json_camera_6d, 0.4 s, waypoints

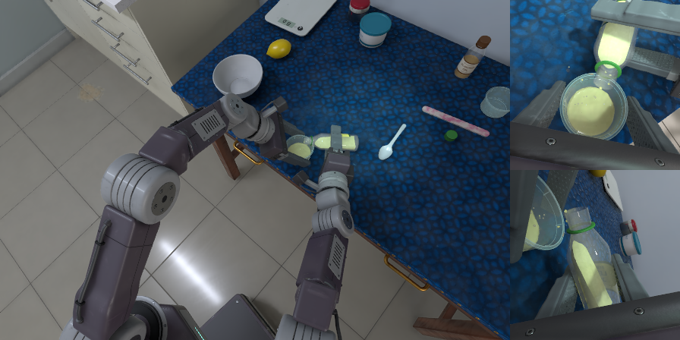R 202 -84 803, 17 -74 65, 7 -65 -76, 42. L 124 -58 827, 70 24 67, 10 90 -42, 76. Camera 774, -12 -41 -91
{"right": {"position": [0.202, -0.084, 0.803], "rotation": [-0.983, -0.175, 0.053, 0.075, -0.649, -0.757], "gripper": 0.042}, "left": {"position": [0.124, -0.058, 0.827], "rotation": [0.704, -0.367, -0.608, 0.104, 0.900, -0.424], "gripper": 0.076}}

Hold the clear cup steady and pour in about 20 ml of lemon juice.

{"right": {"position": [0.206, -0.080, 0.797], "rotation": [-0.968, -0.249, -0.026, 0.181, -0.626, -0.758], "gripper": 0.040}, "left": {"position": [0.124, -0.058, 0.827], "rotation": [0.704, -0.367, -0.607, 0.104, 0.900, -0.424], "gripper": 0.075}}
